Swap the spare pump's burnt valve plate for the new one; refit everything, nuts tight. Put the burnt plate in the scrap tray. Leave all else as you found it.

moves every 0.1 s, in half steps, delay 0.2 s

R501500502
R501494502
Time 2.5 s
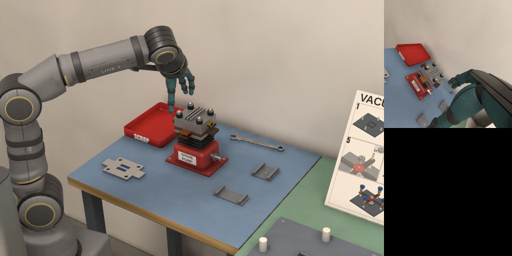C531 R485680582500600500538500592081t513490603i518589604m503590605e404653539

R501480502e500482500
R501460502e500464500
R501446502e500448500
R501442502e500442500
R502448499e500442500
R502466499e500458500
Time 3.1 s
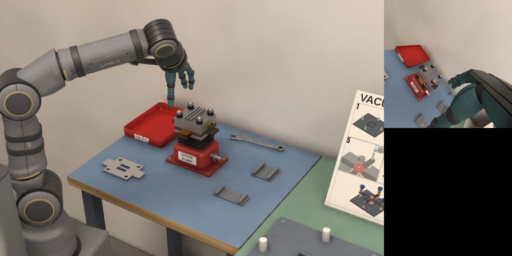C531 R485675582500600500538500592081t513490603i518589604m503590605e404649539

hold
R501494502
hold
hold
hold
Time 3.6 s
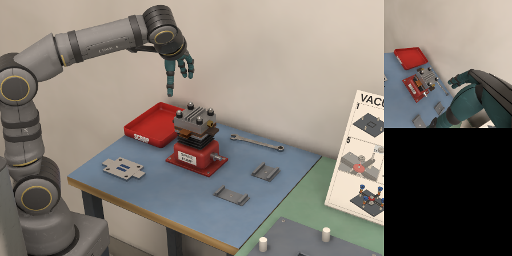C531 R485669582500600500538500592081t513490603i518589604m503590605e404641539

hold
B500499492
B500497476
B500495457
B500493445
B500493441
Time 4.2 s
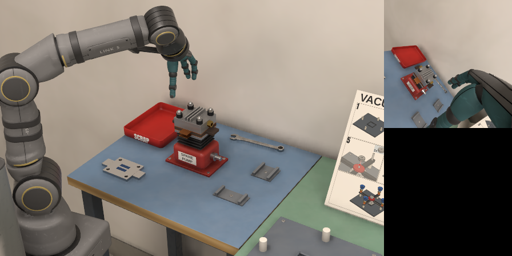C531 R488668578500600500542500591081t513490603i518589604m503590605e405641539

B500494446
B500495459
B500497478
hold
hold
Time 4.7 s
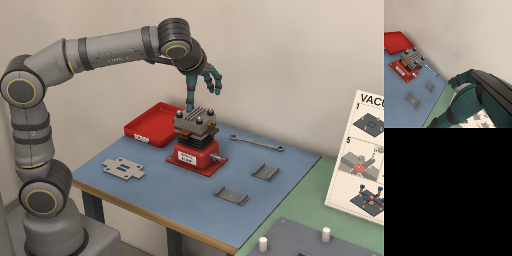C531 R498668561500600500557500582081t513490603i518589604m503590605e410641536

hold
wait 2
Rm500497500
Ri498500500m500480498
Ri496500500m501457483
Ri495500500m502453463
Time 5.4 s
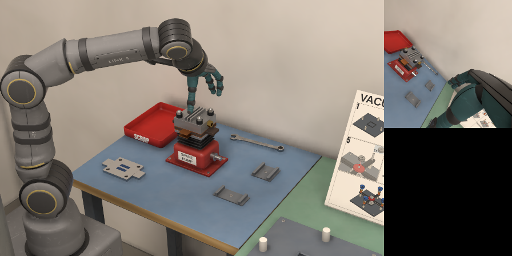C531 R499668560500600500558500582081t513490603i518589604m503588605e410641536

Rm501469463
Rm501488476
hold
Rm500499495
R501500502t500501501i500498501
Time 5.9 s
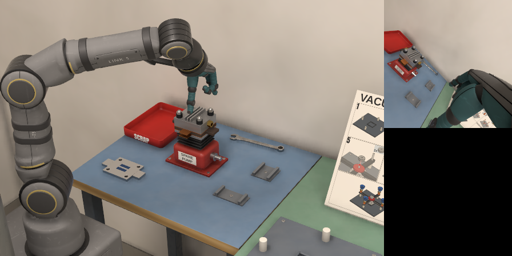C531 R499668560500600500558500582060t513490603i513587604m505537567e410641536

R498508516t500507501i500493501
R493520538t500511501i500488501
R487536567t500512501i500488500
R481550594i500490500
R478560611t500507499i500490499
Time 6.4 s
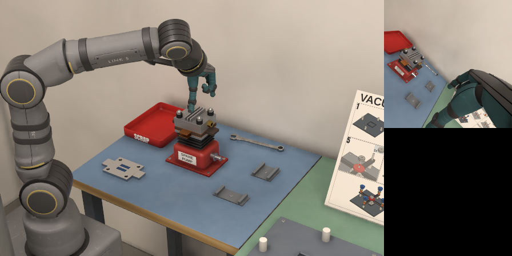C531 R498670563500600500558500582049t513496604i513578606m505537563e410641536

R475566621t500504498i500489500
R473568626t500508499i500488500
R473568626t500510500i500489500
R472568629t500511500i500495500
R472568629t500511500i500496500
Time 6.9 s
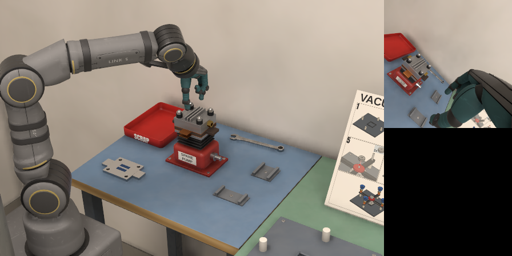C531 R494682585500600500558500582028t513508604i513561605m505537563e407641537

R472568629t500507500i500499500
R473566626t500506499i501490498m500500499
R476564618t500499500i500499500m501500500
R478560607502498499500t500502500i500499500
R484552582t501513497i502489497m500500499
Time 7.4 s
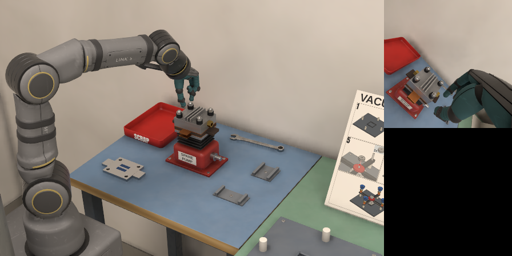C531 R489695610500600499558501582011t513521604i513553605m505537562e413641540

R490544555t500501500i500502500m499500500
R494532531t499500501
Rm500500501
Ri499503501
hold
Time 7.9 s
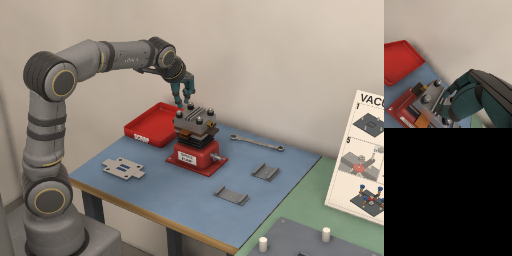C531 R486705623500600500557500582009t513524604i514554605m505537562e421643544

hold
hold
hold
hold
R504498498
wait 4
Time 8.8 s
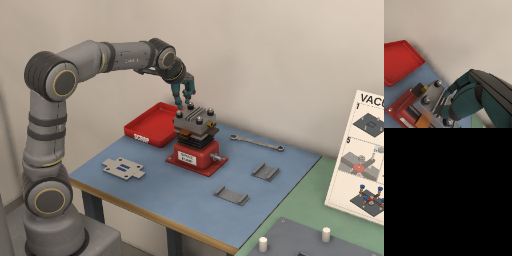C531 R486705624500600500557500582011t512523605i513555606m505537563e422643544

R503516501
R503532501
R503542501
R502540499
R500528500
hold
